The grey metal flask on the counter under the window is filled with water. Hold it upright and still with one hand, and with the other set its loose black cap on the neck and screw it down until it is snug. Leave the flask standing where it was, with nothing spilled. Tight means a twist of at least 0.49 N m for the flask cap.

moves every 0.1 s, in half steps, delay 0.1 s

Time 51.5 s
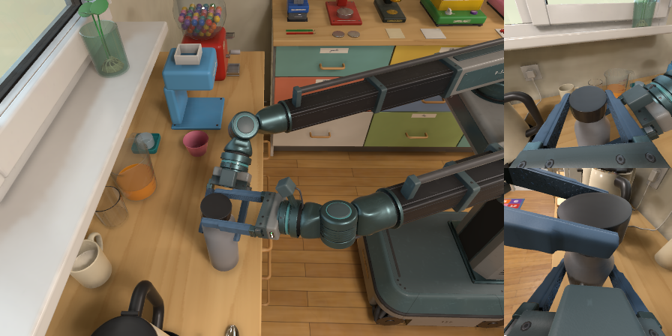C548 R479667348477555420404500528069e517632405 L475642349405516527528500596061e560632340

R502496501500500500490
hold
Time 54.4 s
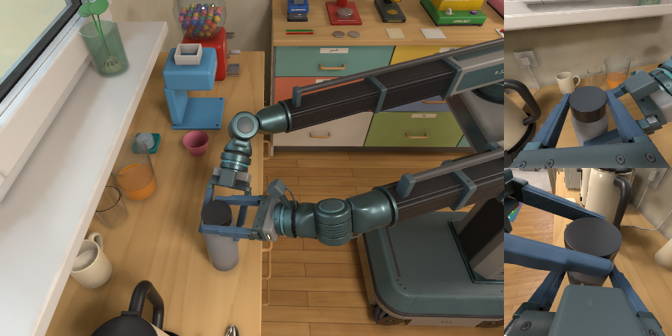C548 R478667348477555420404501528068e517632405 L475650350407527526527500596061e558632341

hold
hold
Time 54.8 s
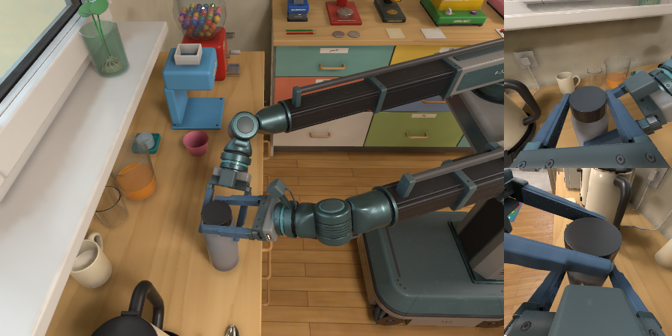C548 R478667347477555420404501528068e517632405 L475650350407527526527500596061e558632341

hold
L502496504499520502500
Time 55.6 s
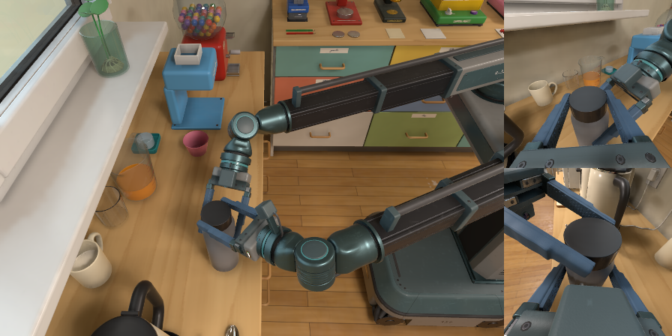C548 R478667347477555420404501529068e517632405 L475650351427528563565500576061e547632324

L503496502499548502500
L503496502499548502500
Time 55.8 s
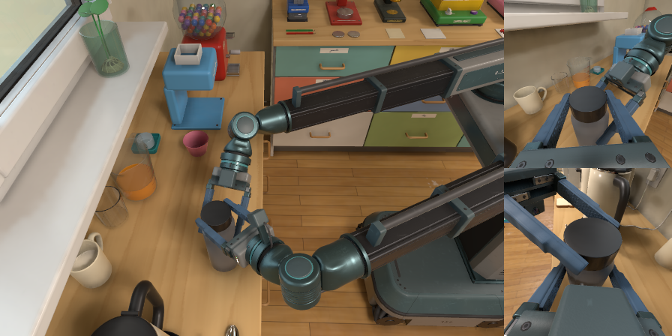C548 R478667347477555420404501529068e517632405 L476650351439528574577500563061e540632317

L504496501499546502500
L504496501499546502500
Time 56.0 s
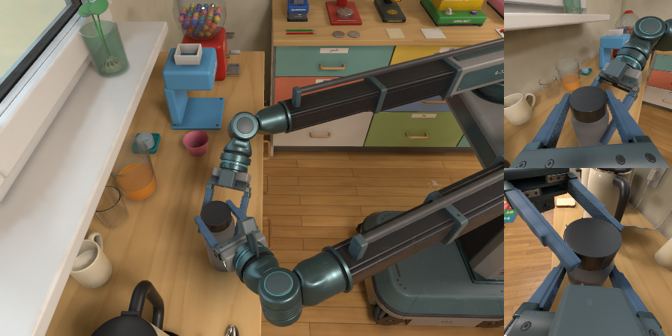C548 R478667347477555420404501529068e517632405 L476650352453528584587500549061e531632311

L504496501499548502500
L504496501499548502500
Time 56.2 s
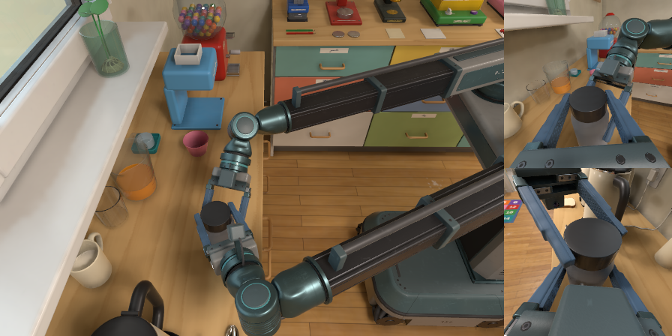C548 R478667347477555420404501529068e517632405 L477650352468528590594499534061e523632307

L504496498499544502518
L501496498498528503500
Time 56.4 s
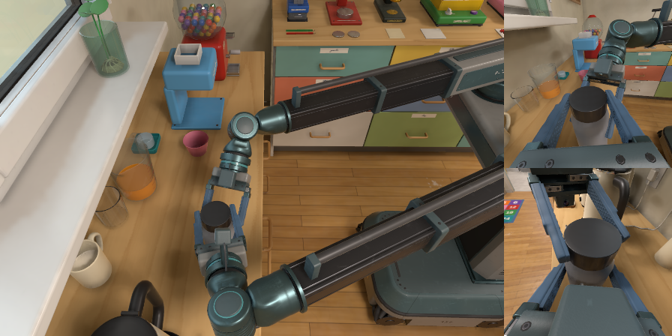C548 R478667347477555420404501529068e517632405 L477650352484528595599499517061e514632304

L501496498
hold
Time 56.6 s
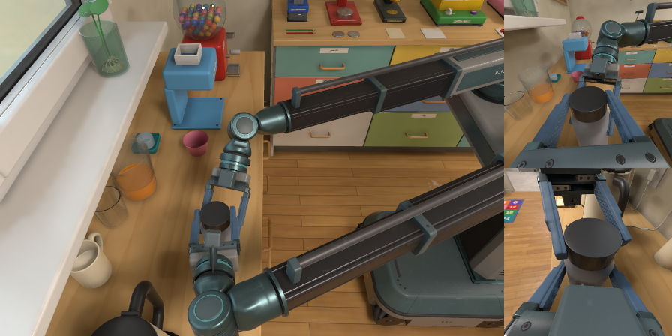C548 R478667347476555420404501529068e516632405 L477650352492528596600499509061e507632303

L501496498499500502500
hold
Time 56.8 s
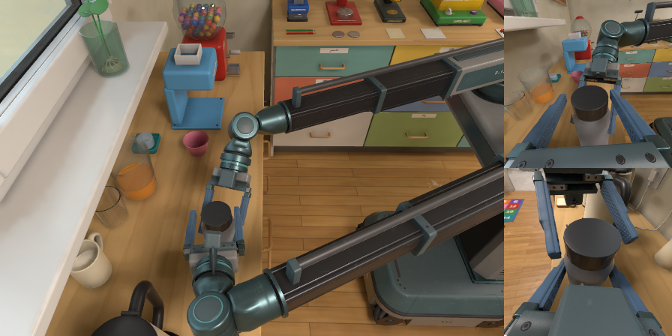C548 R478667347477555420404500528068e517632405 L477650352492528596600500509079e507632302

hold
hold
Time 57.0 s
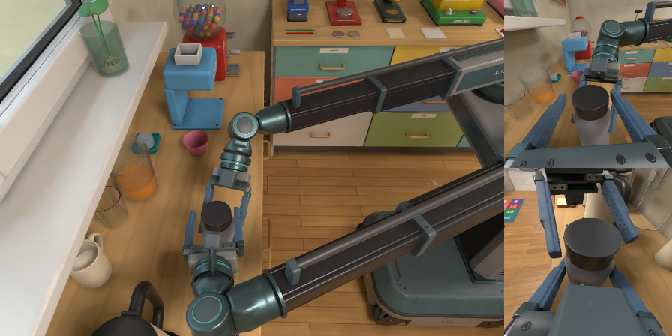C548 R478667347477555420404500528068e517632405 L477650351492528596600500508079e506632302

hold
L502496507500480500500
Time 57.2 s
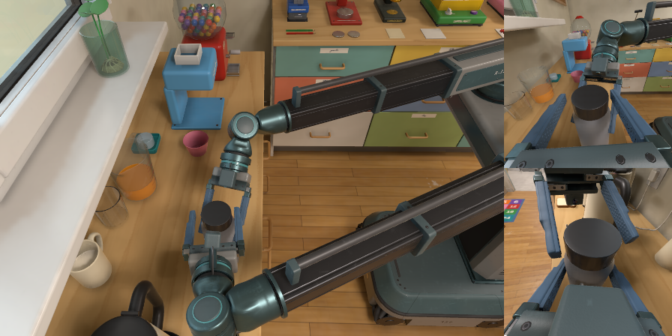C548 R478667347477555420404501528068e517632405 L477650351492528596600500508079e506632302

L501494508500460500500
L502494507500440500500
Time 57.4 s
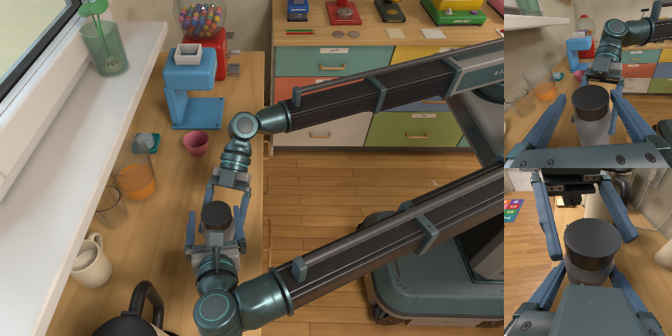C548 R478667347477555420404501528068e517632405 L477650352483528595598500517079e509632303

L496494502500426500500
L494494498500420500500
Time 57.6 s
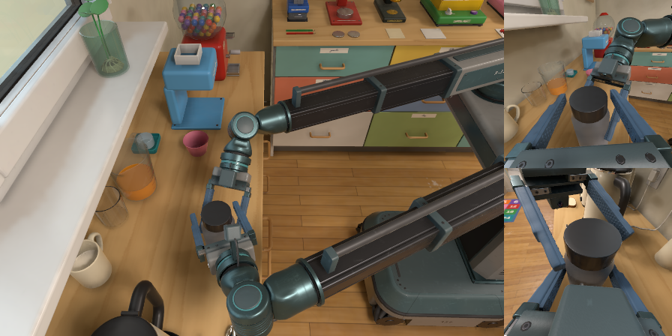C548 R478667347477555420404501528068e517632405 L477650352463528588592500539079e520632307

L495494496500422500500
L498494496500440500500
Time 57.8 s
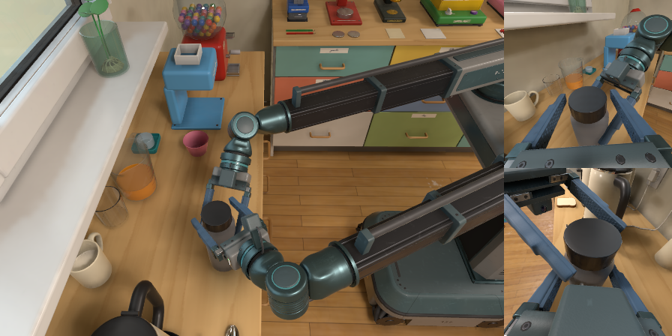C548 R478667347477555420404501528068e517632405 L476650352439528575578500563079e535632314

L500494497499458502500
L497496498499470502500
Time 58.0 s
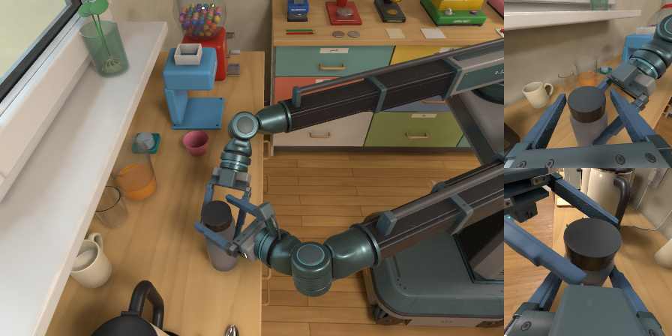C548 R478667347477555420404501528068e517632405 L476650351426528561564500577079e545632322

L498496499500472500500
L501496498500474500500
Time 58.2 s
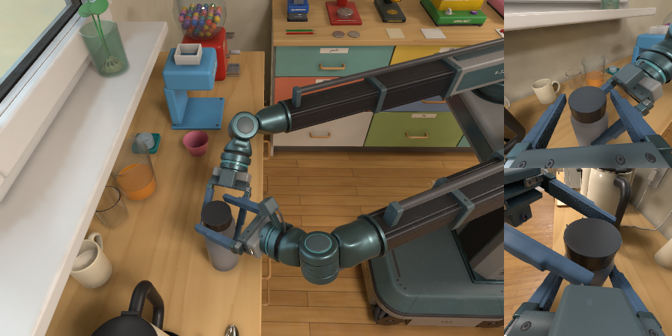C548 R478667347477555420404500528068e517632405 L475650351420528554556500583079e549632326

L503494500500472500493
L501496498500464500500
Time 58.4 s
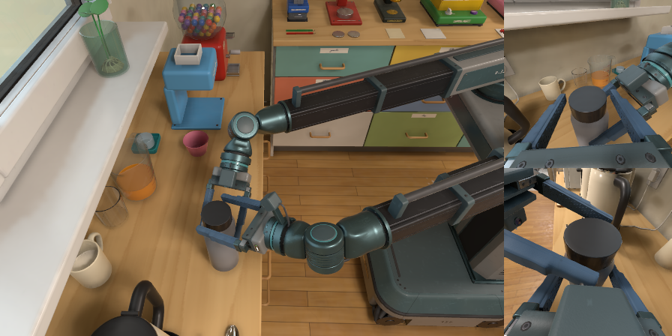C548 R478667347477555420404500528068e517632405 L475650351416528546548500588079e552632330

L500496497500460500460
L501496498499472502460
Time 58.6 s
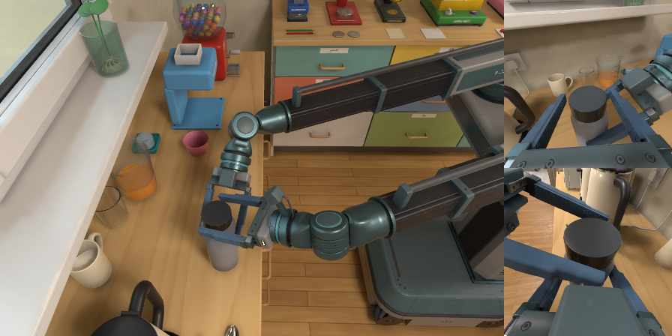C548 R478667347477555420404500528068e517632405 L475650350410528534535500594079e555632336

L503494500499488502460
L502496501500498500460
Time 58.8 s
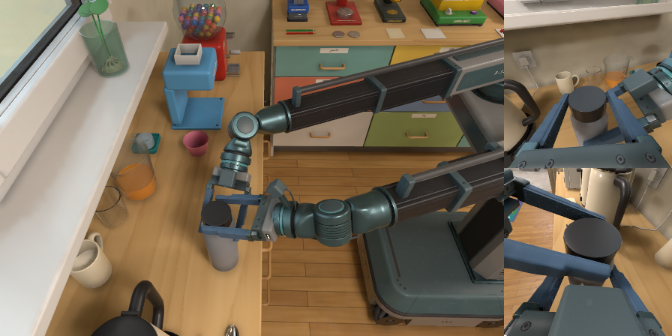C548 R478667347477555420404500528068e517632405 L475650350408528526527501596062e558632341

L503496502500500500490
L503496502500500500490
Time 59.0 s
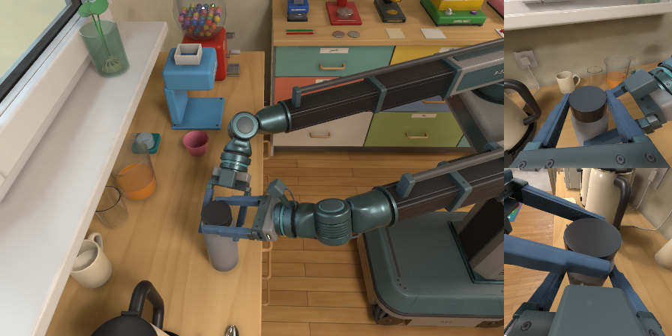C548 R478667347477555420404500528068e517632405 L475650350407528526527500596061e558632341

L502496504500504500490
L502496507500522500500
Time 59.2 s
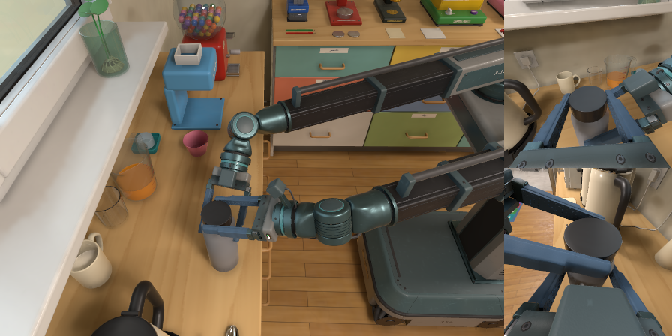C548 R478667347477555420404500528068e517632405 L475650350407528526527501596061e558632341

L504496508500544500500
L504496508500556500500
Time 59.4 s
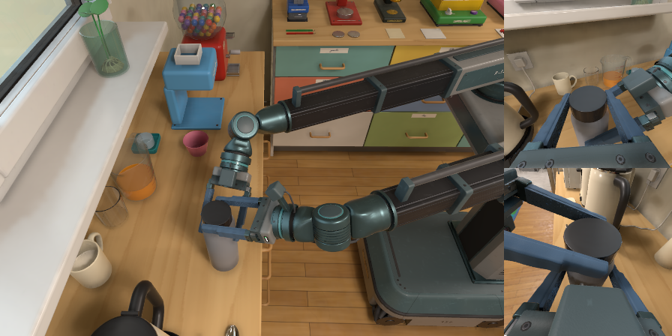C548 R478667348477555420404501528068e517632405 L475650350410528535536501593061e557632339

L504496508500556500500
L506496509500556500500
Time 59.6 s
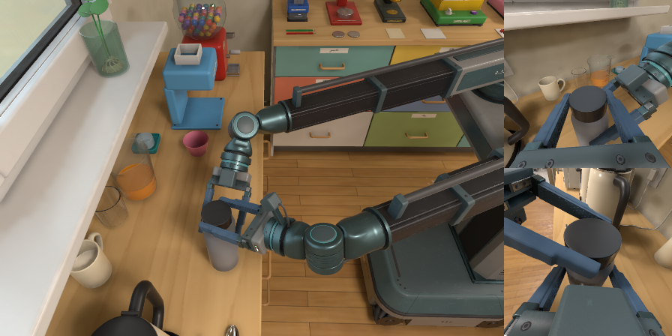C548 R478667348477556420404501529068e517632405 L475650351420528552555500584061e551632330

L507496508500556500500
L507496508500556500500
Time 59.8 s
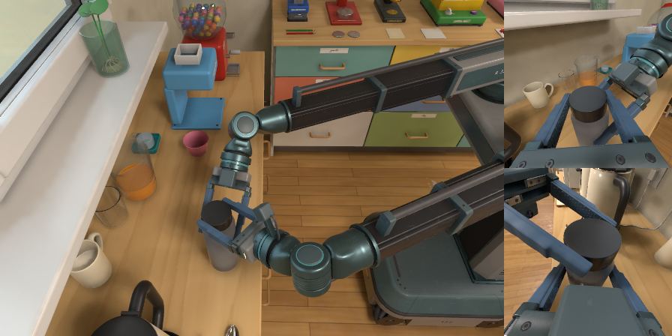C548 R478667348477556420404501528068e517632405 L476650351432528567570500571061e544632322

L507496508500556500500
L508496506500556500500
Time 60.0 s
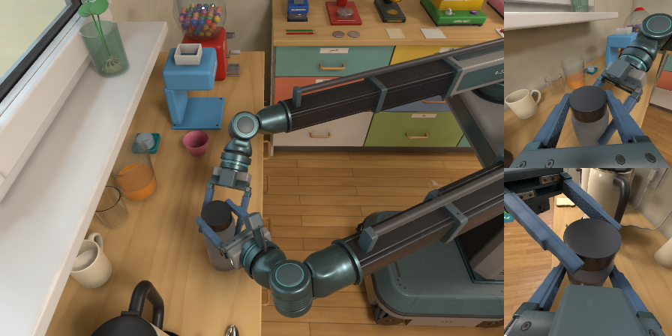C548 R478667348477555420404501529068e517632405 L476650352447528580583500556061e536632315

L506496505500556500500
L506496505500554500500
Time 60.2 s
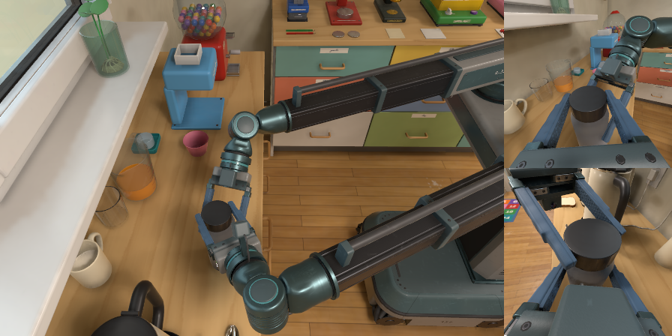C548 R478667348477555420404501529068e517632405 L477650352464528589593500538061e526632309

L506496505500550500518
L505496504500532500500
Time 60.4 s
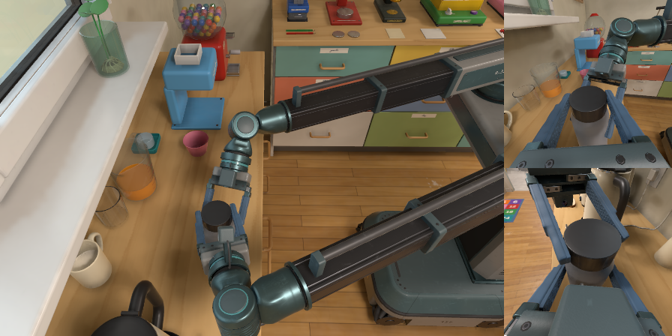C548 R478667348477555420404501529068e517632405 L477650353482528594598500519061e515632305

L503496502500514500500
hold
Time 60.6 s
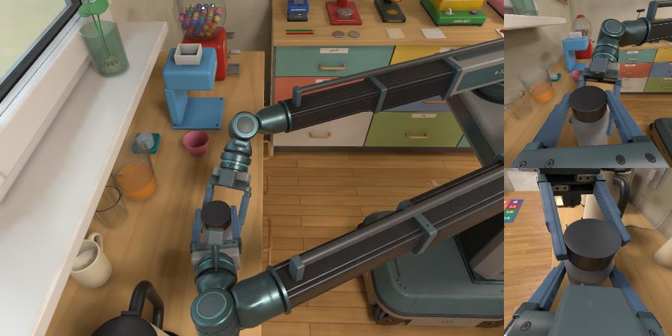C548 R478667348477555420404501529068e517632405 L478650353491528595600500509061e508632303

hold
R502494501
